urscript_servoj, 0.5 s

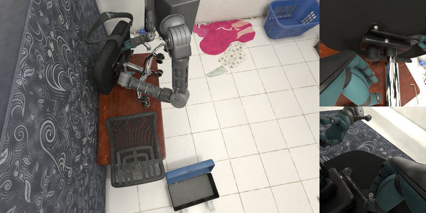R joints -18 42 -63 107 -120 -66 101, 290 -109 686, 94 -2 -33, 30 48 82, 11, tips 15 29 125, 15 65 125, 6 43 74, -10 40 66. L joints 2 41 -35 115 64 -73 33, 287 92 667, -69 -38 -62, -73 42 55, 22, tips 15 -29 124, 21 -66 126, 4 -66 125, -12 -66 122. Torso joints 244. Base. Camera 322 795 1839, -12 -32 -94, -95 32 1
servoj([-0.3148, 0.7258, -1.0925, 1.8618, -2.1002, -1.1497, 1.7615]) # right
rq_move(227) # right
set_thumb([0.015, 0.029, 0.125]) # right
set_index([0.015, 0.065, 0.125]) # right
set_middle([0.006, 0.043, 0.074]) # right
set_ring([-0.010, 0.040, 0.066]) # right
servoj([0.0371, 0.7131, -0.6177, 2.0056, 1.1191, -1.2771, 0.5707]) # left
rq_move(196) # left
set_thumb([0.015, -0.029, 0.124]) # left
set_index([0.021, -0.066, 0.126]) # left
set_middle([0.004, -0.066, 0.125]) # left
set_ring([-0.012, -0.066, 0.122]) # left
set_torso([0.244])
set_base([0.000, 0.000, 0.0000])

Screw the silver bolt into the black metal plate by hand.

servoj([-0.5146, 0.6532, -0.8798, 2.2263, -1.3288, -0.8311, 0.5987]) # right
rq_move(226) # right
set_thumb([0.015, 0.028, 0.125]) # right
set_middle([0.006, 0.044, 0.074]) # right
set_ring([-0.010, 0.040, 0.065]) # right
servoj([0.0392, 0.7134, -0.6173, 2.0049, 1.1192, -1.2786, 0.5704]) # left
set_thumb([0.015, -0.028, 0.124]) # left
set_middle([0.004, -0.066, 0.124]) # left
